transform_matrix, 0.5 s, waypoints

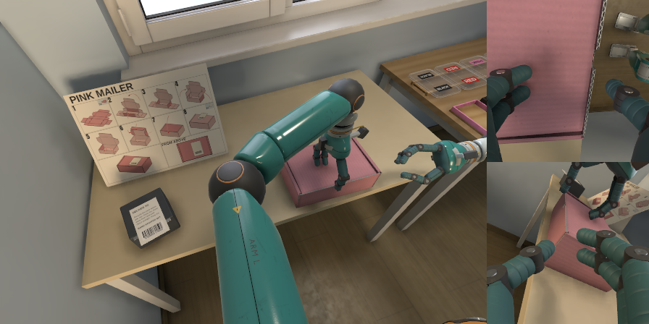R 525 -202 91, 2 99 -12, 79 6 61, 21, tips 0 -22 146, 12 17 147, -12 16 147. L 545 4 97, -11 -2 -99, -99 -10 11, 75, tips 0 47 146, 12 -43 147, -12 -47 146. Base. Camera 190 255 657, 62 -4 -78, -16 -98 -8
right matrix: -0.614 0.789 0.016 0.525 0.106 0.062 0.992 -0.202 0.782 0.611 -0.121 0.091; gripper: 0.021; thumb: 0.000 -0.022 0.146; index: 0.012 0.017 0.147; middle: -0.012 0.016 0.147
left matrix: 0.097 -0.989 -0.113 0.545 -0.995 -0.096 -0.018 0.004 0.007 0.114 -0.993 0.097; gripper: 0.075; thumb: 0.000 0.047 0.146; index: 0.012 -0.043 0.147; middle: -0.012 -0.047 0.146
base: 0.000 0.000 0.000

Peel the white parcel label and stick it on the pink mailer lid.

right matrix: -0.736 0.674 -0.064 0.535 0.099 0.200 0.975 -0.193 0.670 0.711 -0.214 0.097; gripper: 0.009; thumb: 0.000 -0.015 0.144; index: 0.012 0.012 0.146; middle: -0.012 0.012 0.146
left matrix: 0.109 -0.994 -0.031 0.540 -0.994 -0.109 -0.002 0.041 -0.002 0.031 -1.000 0.141; gripper: 0.052; thumb: 0.000 0.035 0.146; index: 0.012 -0.033 0.147; middle: -0.012 -0.033 0.147
